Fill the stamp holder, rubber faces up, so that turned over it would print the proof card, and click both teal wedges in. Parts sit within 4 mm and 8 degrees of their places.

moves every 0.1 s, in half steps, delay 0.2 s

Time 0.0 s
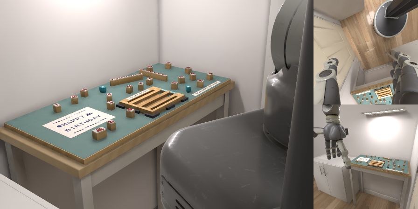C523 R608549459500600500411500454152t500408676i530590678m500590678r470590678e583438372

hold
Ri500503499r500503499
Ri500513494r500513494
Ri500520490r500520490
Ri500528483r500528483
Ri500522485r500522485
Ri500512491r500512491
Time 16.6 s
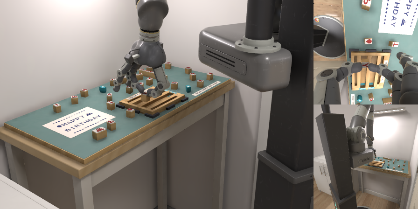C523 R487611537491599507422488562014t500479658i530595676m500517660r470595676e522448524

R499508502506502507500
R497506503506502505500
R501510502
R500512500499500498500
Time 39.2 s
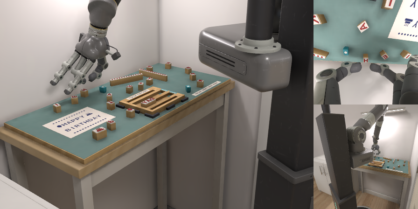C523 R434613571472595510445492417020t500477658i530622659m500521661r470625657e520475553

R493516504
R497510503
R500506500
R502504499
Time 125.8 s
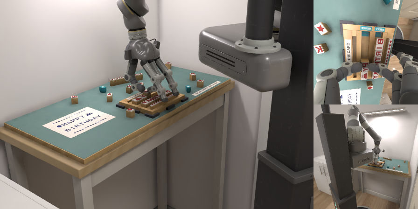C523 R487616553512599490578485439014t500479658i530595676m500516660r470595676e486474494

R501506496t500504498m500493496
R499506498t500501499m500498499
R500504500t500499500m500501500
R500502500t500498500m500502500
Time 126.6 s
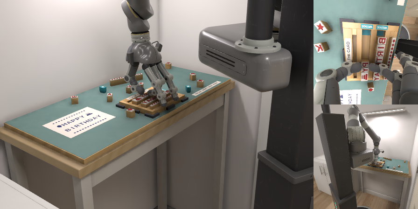C523 R487618553507600494578490438017t500477658i530595676m500518661r470595676e487473494

R502494499i500516489r500515489
R502486501t500497500i500511491m500503499r500513490
R506478507500502500500t500497500i500508494r500511491
R511474517500506500500i500505496m500503500
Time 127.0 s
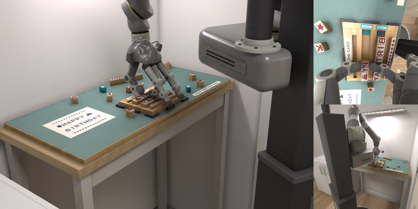C523 R487618553507600494578490438019t500477658i530616664m500520661r470613666e487473494

R531478543500510500500
R549484567500516500500r500502499
R560492582500520500500
R567498591500522500500
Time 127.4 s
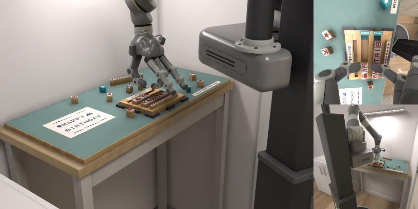C523 R492612559507600494574491434025t500475658i530625657m500523660r470624657e490470499

R569500592501524502500
R569500592502524501500
R569500592502522499500
R568500590502522499500
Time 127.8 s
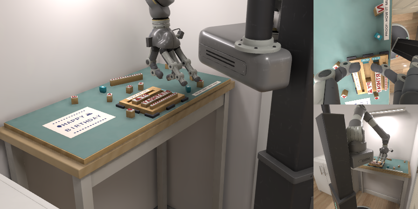C523 R504612576505600492564491424025t500474658i530625657m500523660r470625657e491473512

R567500591502524499500
R568500588502522499500
R561504578502520501500
R548510563502516501500
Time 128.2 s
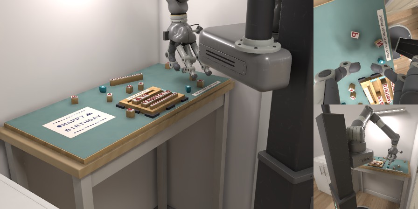C523 R519612596504600492549491413025t500474658i530625657m500523660r470625657e496479529

R528516538500510500500
R511516517
R501512504
R500506500
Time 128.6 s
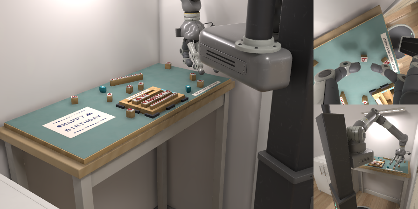C523 R530614610503600492538491408025t500474658i530625657m500523660r470625657e501485542

hold
hold
hold
R499512498
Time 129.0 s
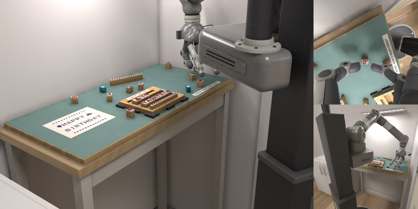C523 R531616611503600492538492408025t500474658i530625657m500523660r470625657e501487543

R498524499502500499500
R499524498
R499516498t500505500m500496500
R500510500m500495500
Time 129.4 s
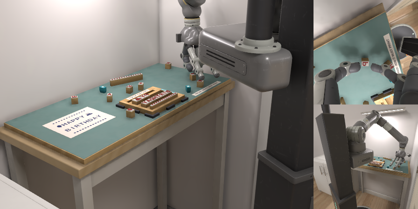C523 R530619610503600493538492408025t500474658i530625657m500523660r470625657e500488543

R500506500t500505500m500495500
R500504500t500504500m500495500
Rt500498500m500499499
Rt500500499i500499501m500496498r500498501
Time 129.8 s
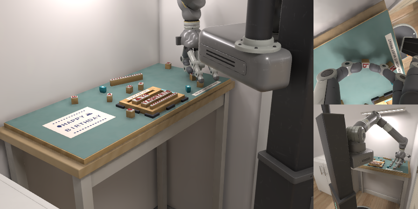C523 R530621610503600493538492408016t500479658i530625657m500519660r470625657e500490544

Ri500496504m500495497r500495504
Rt500502499i500494505m500495498r500493506
R500498500i500493505r500492506
R500494500t500503499i500494504r500492506
R500486500i500493505r500493505
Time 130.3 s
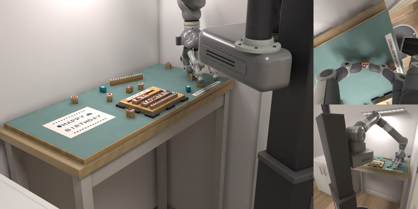C523 R530621610503600493538492408016t500478657i530621660m500518659r470620660e500490544

R499478498t500504499i500492505m500496499r500493505
R493466492500498500500i500492505m500495498r500492505
R484458480500494500500t500505498i500492505m500494498r500492505
R462462451498486501500i500493504m500492497r500492505
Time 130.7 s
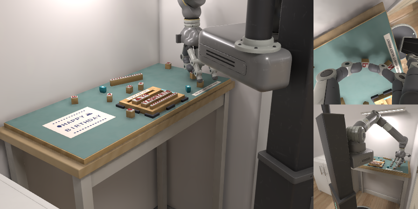C523 R530618610503600493538492408015t500479657i530612666m500517659r470611667e500488543

R444472423498478499500i500493504r500492504
R428486405498474499500t500505498i500492504r500494503
R421496396498472499500i500493504r500495502
R420500392498472499500i500494503r500496502
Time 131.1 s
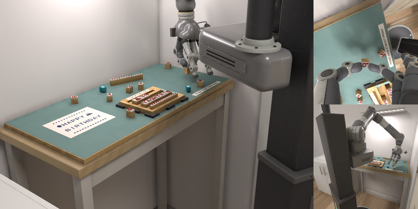C523 R520610597504600493550492414014t500479658i530602672m500517660r470600674e496477527

R420500392497472497500
R420502392497470497500
R421504396498472499500
R438504416498478499500
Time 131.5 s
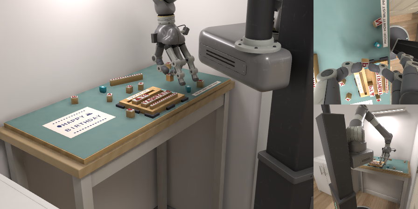C523 R505610577507600493565490425014t500479658i530596675m500517660r470596676e492472511

R455504440498484499500
R476504469
R493504490498498501500
R500502500
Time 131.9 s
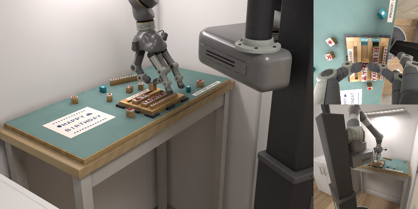C523 R491611558510599494577489437014t500479658i530596676m500517660r470595676e490470495

hold
hold
hold
R500510500498498499500
